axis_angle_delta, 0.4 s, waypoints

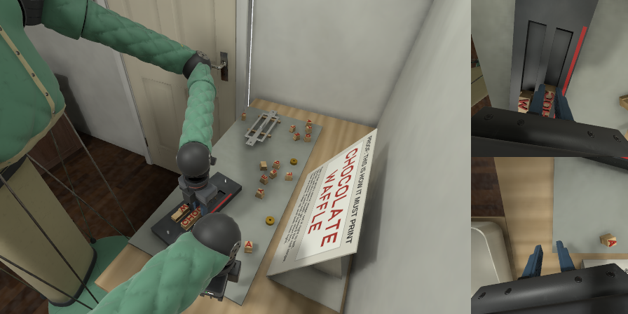R 653 -297 83, -1 0 -100, 19 98 0, 28. L 572 -58 46, 0 0 -100, 81 -59 0, 19. Base. Camera 697 -542 709, -3 74 -67, 100 5 1

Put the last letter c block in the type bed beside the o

right position: 0.0 0.0 0.0
left position: 0.0 -0.1 -0.1; rotation: -0.62 -0.78 -0.09 0.2; gripper: 3.4
